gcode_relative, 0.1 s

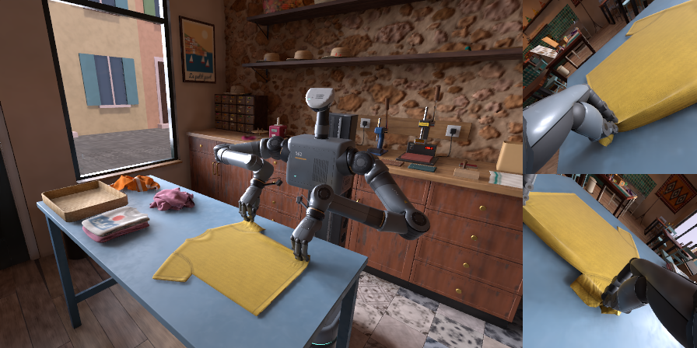R 401 -123 38, -2 0 -100, 100 -1 -2, 0, tips 15 41 124, 23 47 124, 6 52 126, -13 48 121. L 481 163 24, -2 0 -100, -100 1 2, 0, tips 16 -38 124, 24 -51 125, 6 -50 125, -13 -48 121. Base. Camera 1197 547 562, -75 -59 -30, -62 78 2

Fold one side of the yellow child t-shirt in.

T1 G91 G1 X5.7 Y-0.2 Z12.0 A0.0 B0.9 C0.0 S0.0
T2 G91 G1 X1.9 Y-0.7 Z5.1 A0.0 B0.8 C0.0 S0.0
